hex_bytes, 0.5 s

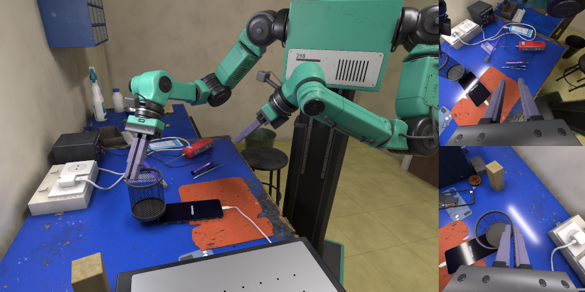R -203 326 523, -21 80 -56, -94 -1 35, 5. L 66 284 659, -57 73 37, 55 0 84, 28. Camera 451, 0 43 90, 100 -1 0

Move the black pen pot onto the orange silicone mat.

4EF46259AA6B7FF4B4FFC800800800800800800A64
